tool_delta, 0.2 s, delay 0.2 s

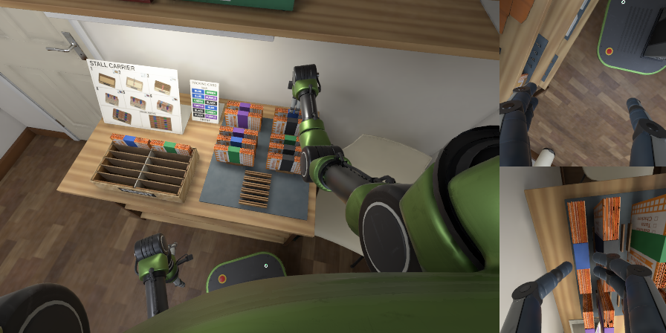R 201 752 700, -1 100 0, -18 0 -98, 30, tips 0 -24 145, 12 23 146, -12 23 147. L -278 918 58, -6 98 16, 35 17 -92, 126, tips 0 75 145, 12 -74 147, -12 -74 147. Base. Head -15 62. Camera 904, 0 89 46, 100 0 0

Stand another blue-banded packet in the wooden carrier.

R501499502500500500499t500500500i500500500m500500500 L500500500 B500500500
